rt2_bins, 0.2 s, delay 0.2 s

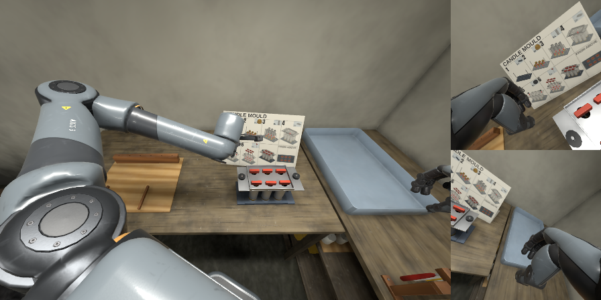R 511 -325 335, -1 -1 -100, 99 13 -1, 34, tips 17 22 123, 26 72 125, 6 72 124, -13 40 66. L 528 212 239, -1 -1 -100, -89 -45 1, 19, tips 16 -29 124, 25 -64 125, 6 -64 125, -13 -40 67. Base. Head 27 45. Camera 123 37 680, 63 32 -70, 46 -89 0

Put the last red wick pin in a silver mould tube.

1 128 128 128 128 128 128 164 128 128 128 128 128 128 128 128 128 128 128 128 128 128 128 128 128 128 206 128 128 128 128 128 128 128 128 128 128 128 128 128 128 128 128 128
